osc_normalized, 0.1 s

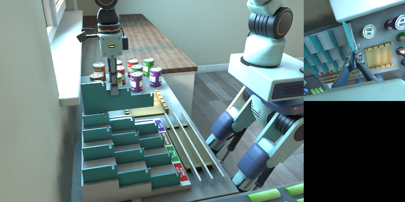R 582 41 937, -1 0 -100, -1 -100 0, 3. Base. Camera 635 792 1299, -20 -85 -48, -97 23 0

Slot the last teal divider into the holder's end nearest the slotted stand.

[0.002, 0.000, -0.060, 0.000, 0.000, 0.000, 1.00, 0.000, 0.000, 0.000]
